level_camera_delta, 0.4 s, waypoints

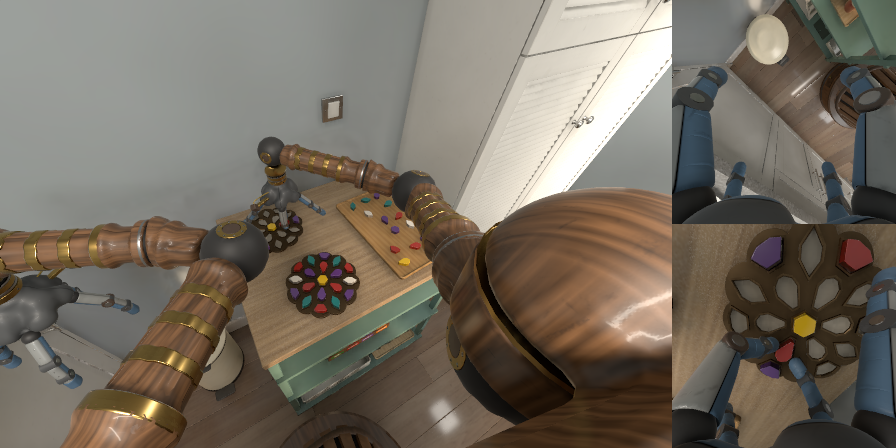R -186 681 670, 0 100 -1, -20 1 98, 29, tips 0 -24 179, 140 0 163, 0 24 179, -141 0 162. L -580 589 225, 0 100 0, 85 0 53, 195, tips 0 110 179, 110 0 179, 0 -110 179, -110 0 179. Base. Head -32 46. Camera 709, 0 72 69, 100 0 0

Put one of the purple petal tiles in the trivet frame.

R506477499500500500501t500499500i504500497m500500500r498500498 L500500500500500500500 B500500500 E498500
